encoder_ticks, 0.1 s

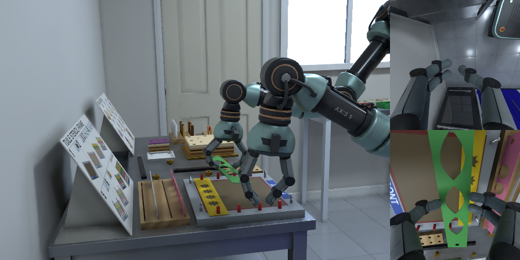R joints 34 -11 70 -8 -98 -9, 610 -139 108, 11 4 -99, 97 23 12, 46, tips 0 -33 130, 12 31 131, -12 31 131. L joints 27 5 95 6 -114 2, 559 266 174, 14 -1 -99, -99 -1 -14, 12, tips 0 15 145, 12 -14 146, -12 -14 147. Torso joints 850. Base. Camera 667 961 450, 3 -98 -20, -100 -2 -3
2430,1921,2847,1961,938,1942,46,0,-33,130,12,31,131,-12,31,131,2350,2110,3132,2122,754,2065,12,0,15,145,12,-14,146,-12,-14,147,850,0,0,2048

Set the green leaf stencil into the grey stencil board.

2468,1924,2720,1944,964,1996,31,0,-27,128,12,27,130,-12,25,129,2347,2113,3137,2117,749,2056,12,0,15,145,12,-14,146,-12,-14,147,849,0,0,2048
